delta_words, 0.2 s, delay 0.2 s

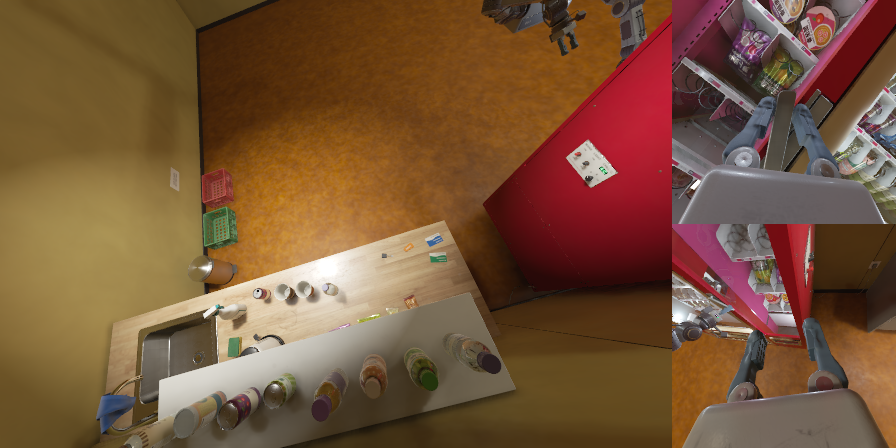R 911 854 1092, 45 56 -69, -84 0 -54, 42. L 1317 1145 1006, -4 51 -86, 87 44 23, 18. Base. Camera 1308, -17 92 35, 98 18 0

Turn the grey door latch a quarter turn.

R right 0 L right 25 down 5 away 6 tipaway 6 tipright 21 close 17 B500500500
